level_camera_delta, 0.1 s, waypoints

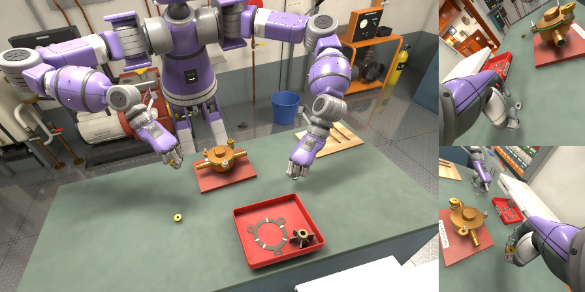R -194 460 470, 0 100 0, 77 0 -64, 15, tips 15 32 124, 25 61 125, 6 63 125, -10 43 56. L 189 575 488, 0 100 0, 70 0 72, 15, tips 17 -25 107, 17 -68 107, 7 -43 75, -10 -40 66. Base. Camera 607, -8 66 75, 99 12 0

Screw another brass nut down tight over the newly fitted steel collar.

R574499514500480500485t502521492i498489496m499489495r500498501 L501511500500500500501t500501500i500500500m500500500r500500500 B500500500
